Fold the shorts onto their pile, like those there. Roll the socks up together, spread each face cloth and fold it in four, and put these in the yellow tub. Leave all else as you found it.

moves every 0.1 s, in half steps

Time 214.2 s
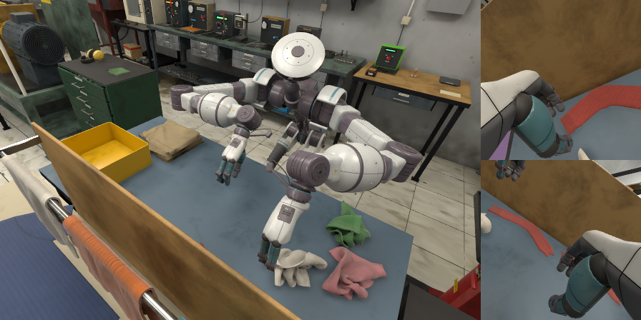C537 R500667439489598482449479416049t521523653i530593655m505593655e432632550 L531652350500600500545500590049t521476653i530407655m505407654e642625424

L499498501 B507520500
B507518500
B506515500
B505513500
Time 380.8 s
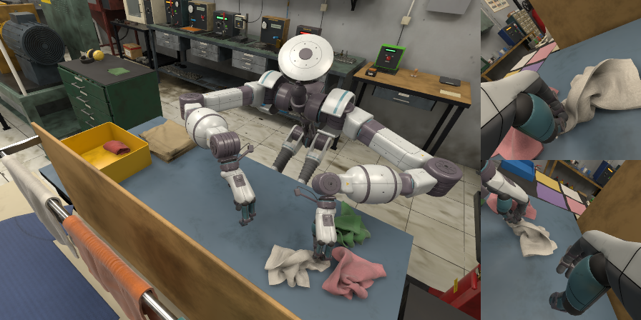C537 R512672399500600499543499410040t522528653i530588655m506588654e449632524 L579698379500599487498513599000t521443650i530432654m506435652e694646429

L499488499511504500500t501502501i500503499m500497502
L499484499511506500500t500513503i500496500m500492502
L500482500508506500500t500512503m500494502
L501484499506508500500t500512502i500494501m500493501
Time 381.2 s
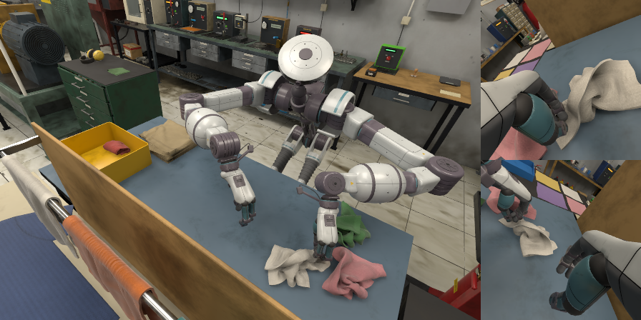C537 R512672399500600499543499410040t522528653i530588655m506588654e449632523 L579695379500600494501506600004t521453652i530429654m506429654e694644429

L500486500503510500500t500505501i500497501m500498501
L501488501500514500500t500505500i500495500m500495500
L501488504497520500500t500502500i500498500m500498500
L503488506494526503500t500505500i500496500m500496500
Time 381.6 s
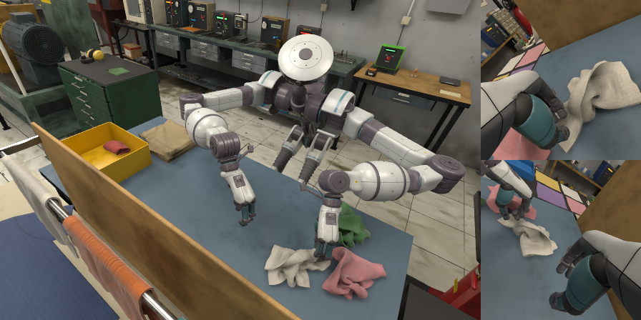C537 R512672398500600499543499410040t522528653i530588655m506588654e449632524 L579692379500600494511506599016t521460653i530424654m506424654e697643431

L503488506492530503500t500502500i500498500m500498500
L503490506492532503500t500505500i500495500m500495500
L501494504492534503500t500502500i500498500m500498500
L503496503493534504500t500504500i500496500m500496500
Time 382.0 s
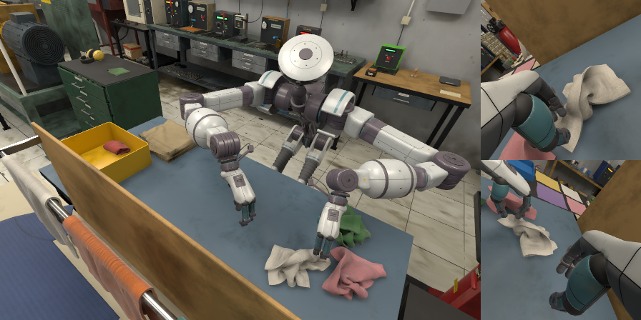C537 R512672399500600499543499410040t522528653i530588655m506588654e449632524 L579690380497599489529511595023t521464653i530420654m506420654e704642436

L503500503493534504500t500502500i500498500m500498500
L503502500496528504500t500505500i500495500m500495500
L500506497497524503500t501502500i500498500m500498500
L499506496500516503500t501505500i500496500m500496500
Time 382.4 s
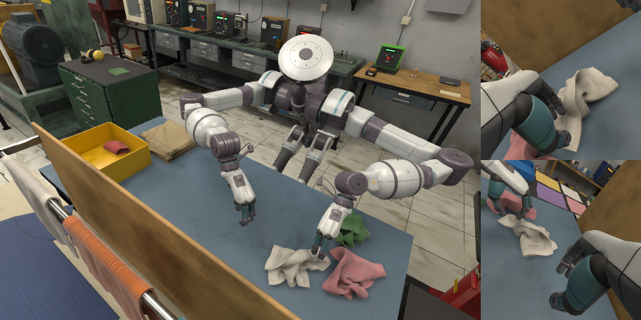C537 R512672399500600499543499410040t522528653i530588655m506588654e449632524 L579690380492599486550516585032t521468653i530416654m506415654e709641440

L500506497500512503500t500507500i500494500m500494500
L501504499t500508500i500492500m500492500
hold
hold
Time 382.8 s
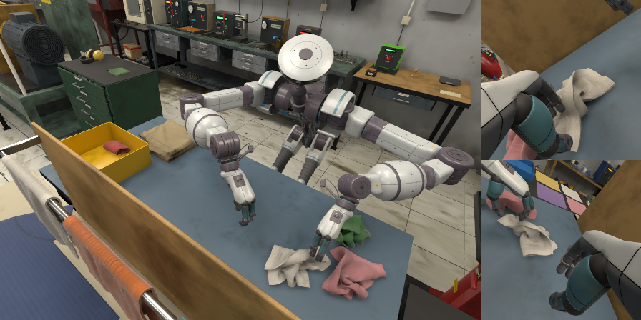C537 R512672399500600499543499410040t522528653i530588655m506588654e449632524 L579691380490599486554517582047t521476653i530408655m506408654e710641442

hold
hold
L500502497500508500500
L501504496500516500500
L503508494499524501500i500501500m500501500
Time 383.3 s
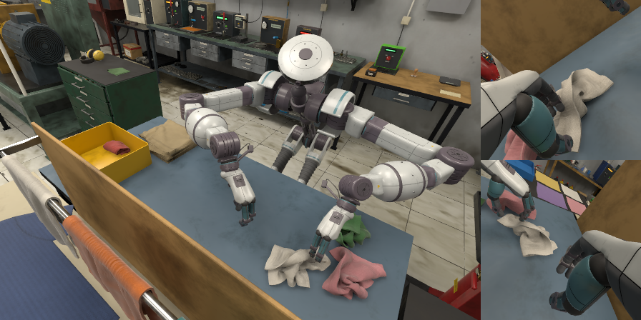C537 R512672399500600499543499410040t522528653i530588655m506588654e449632523 L579692380490599487559517579049t521476653i530407654m506407654e711641442

L503510494499528501500t500499500
L503512494499524501500t500496500i500502500
L501514496499518501500t500499500i500501500
L501518499
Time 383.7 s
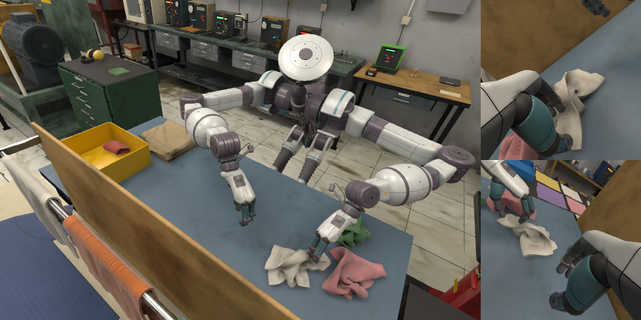C537 R512672399500600499543499410040t522528653i530588655m506588654e449632524 L580693379488598487570518569046t521474653i530409654m506408654e713640444

L500518500
L500518500
L500516500
L500514500
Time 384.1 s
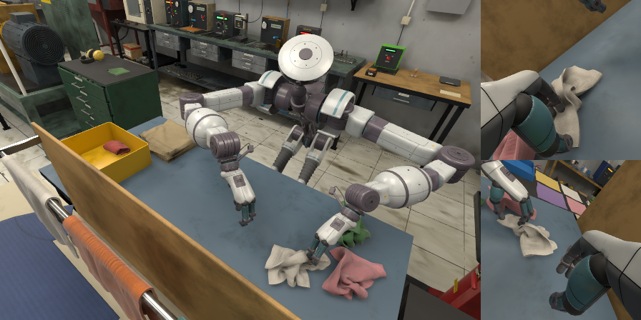C537 R512672399500600499543499410040t522528653i530588655m506588654e449632523 L580697378487598487571518568046t521475653i530409654m506408654e713641444

L500512500i500499500
L500512500t500502501
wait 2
L499512499t500501500
L497512497497500503500t501494499i500504499m500502499
